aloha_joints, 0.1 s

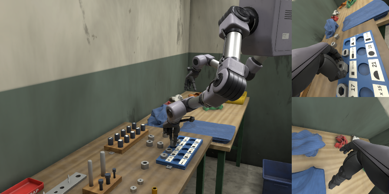R joints 31 -10 76 163 78 -167, 623 -92 207, -13 -1 -99, 97 -19 -12, 96, tips 15 -12 123, 26 105 124, 5 106 125, -16 106 122, -40 102 103. L joints -41 36 112 46 -33 -28, 238 369 53, 0 0 -100, -87 49 0, 28, tips 15 -24 124, 22 -68 125, 5 -68 125, -12 -43 56, -28 -40 51. Torso joints 678. Base. Camera -702 1149 585, 82 -53 -24, -54 -84 0
[-0.721, 0.621, 1.949, 0.801, -0.569, -0.483, 0.30, 0.015, -0.024, 0.124, 0.022, -0.068, 0.125, 0.005, -0.068, 0.125, -0.012, -0.043, 0.056, -0.028, -0.040, 0.051, 0.534, -0.170, 1.319, 2.841, 1.353, -2.923, 1.00, 0.015, -0.012, 0.123, 0.026, 0.105, 0.124, 0.005, 0.106, 0.125, -0.016, 0.106, 0.122, -0.040, 0.102, 0.103, 0.678, 0.000, 0.000, 0.000]

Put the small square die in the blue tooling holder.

[-0.725, 0.618, 1.946, 0.801, -0.555, -0.492, 0.14, 0.017, -0.045, 0.118, 0.021, -0.060, 0.123, 0.005, -0.057, 0.121, -0.012, -0.043, 0.056, -0.027, -0.040, 0.051, 0.534, -0.170, 1.319, 2.841, 1.353, -2.923, 1.00, 0.015, -0.012, 0.123, 0.026, 0.105, 0.124, 0.005, 0.106, 0.125, -0.016, 0.106, 0.122, -0.040, 0.102, 0.103, 0.678, 0.000, 0.000, 0.000]
